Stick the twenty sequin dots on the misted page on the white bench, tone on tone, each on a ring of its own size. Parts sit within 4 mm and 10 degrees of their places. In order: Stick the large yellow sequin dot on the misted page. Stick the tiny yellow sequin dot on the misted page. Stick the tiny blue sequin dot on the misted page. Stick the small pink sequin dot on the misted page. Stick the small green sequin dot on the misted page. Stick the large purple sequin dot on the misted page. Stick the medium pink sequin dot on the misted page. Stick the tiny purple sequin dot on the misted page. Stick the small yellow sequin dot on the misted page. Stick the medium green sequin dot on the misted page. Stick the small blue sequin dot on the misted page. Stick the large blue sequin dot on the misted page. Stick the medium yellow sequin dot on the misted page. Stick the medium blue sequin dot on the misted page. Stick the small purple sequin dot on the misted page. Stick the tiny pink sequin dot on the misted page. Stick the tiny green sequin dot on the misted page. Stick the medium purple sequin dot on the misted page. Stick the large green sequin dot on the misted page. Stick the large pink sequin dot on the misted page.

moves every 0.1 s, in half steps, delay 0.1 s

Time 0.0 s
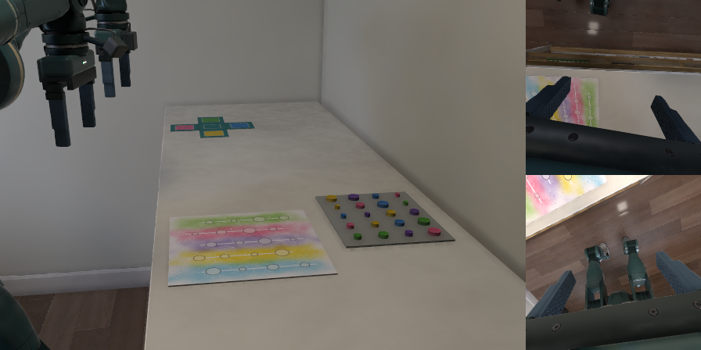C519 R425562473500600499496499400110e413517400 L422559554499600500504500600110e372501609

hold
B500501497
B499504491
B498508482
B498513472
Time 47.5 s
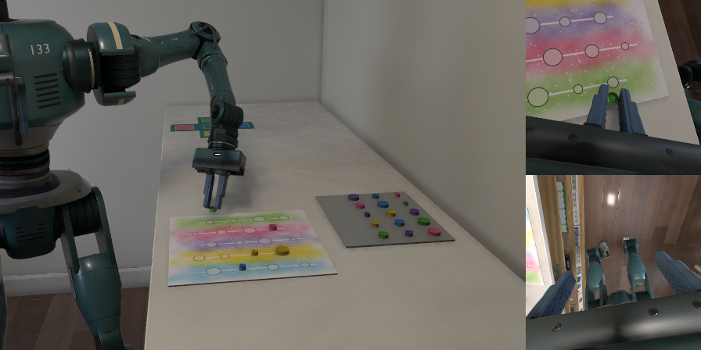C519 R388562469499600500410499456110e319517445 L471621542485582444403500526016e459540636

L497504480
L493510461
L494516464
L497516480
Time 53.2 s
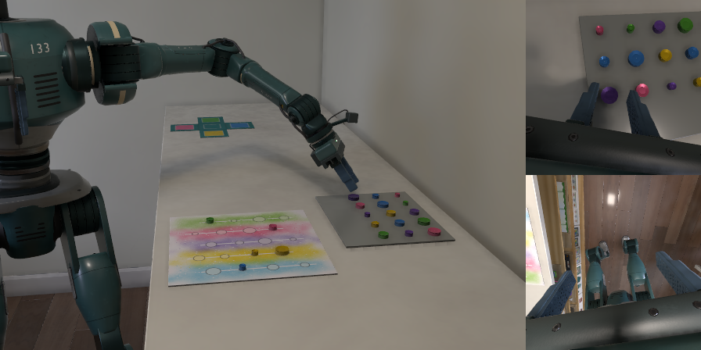C519 R388562469499600500410499456110e319516445 L555619570556582489480500402039e472550626

hold
hold
L500500500
L500504500
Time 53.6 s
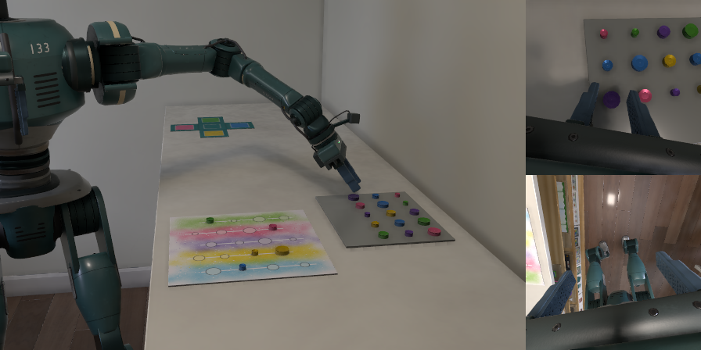C519 R388562469499600500410499456110e319516445 L556620570557582490483501402039e474550625

L498516498
L497526496
L498526498
L500520500
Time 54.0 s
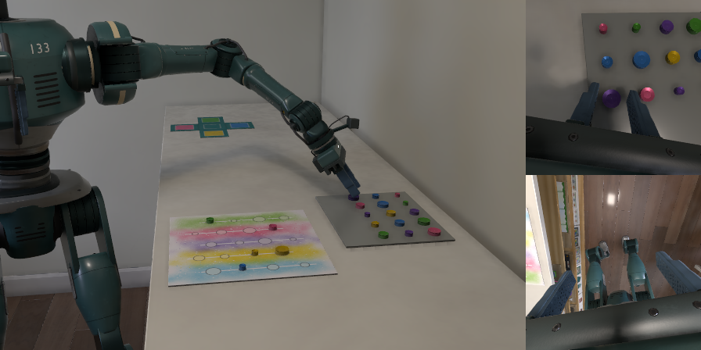C519 R388562469499600500410499456110e319516445 L556623570557582490483501402039e474550624

hold
hold
hold
L500500500500500502495
L500502500
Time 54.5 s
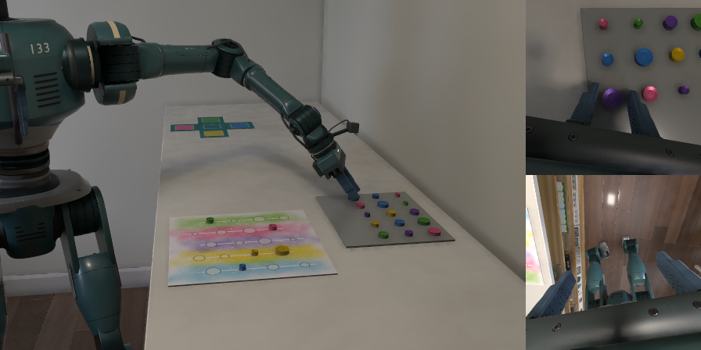C519 R388562469499600500410499456110e319516445 L556625570557582490483501402039e475550623

L500502500500500500500
hold
hold
hold
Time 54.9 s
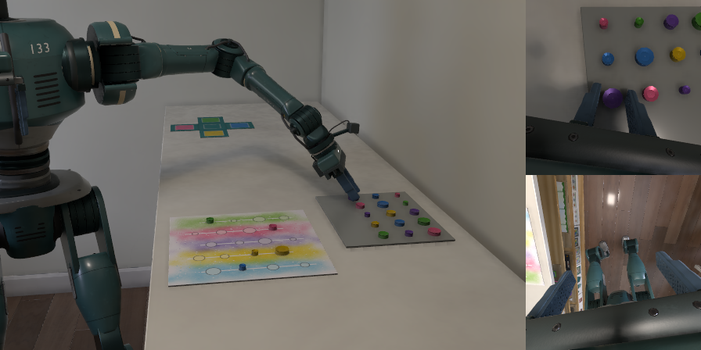C519 R388562469499600500410499456110e319516445 L556626570557582491483501402034e475550623

L500500500500500500486
hold
L500500500
hold
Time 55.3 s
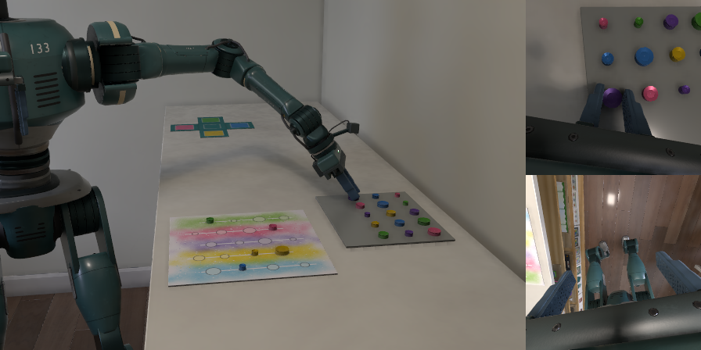C519 R388562469499600500410499456110e319516445 L556625570557582491483501402026e475550623

L500494500
L500486500
L495476495
L485468484
L466470469500498500500e489504510
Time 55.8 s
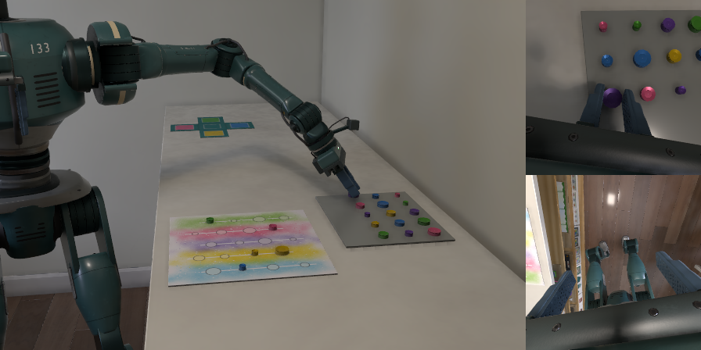C519 R388562469499600500410499456110e319516445 L555623570557582490483501402026e475549624

L450480454e496508503
L439488439500498500500e502508498
L430494431500496500500
L423496426498496500500
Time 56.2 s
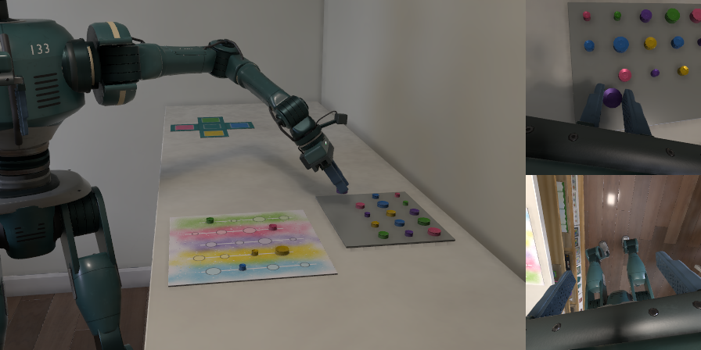C519 R388562469499600500410499455110e319516445 L546618561557582491484501401026e474550625

L420498424
L420498424500498502500
L423500426500496502500
L423502426
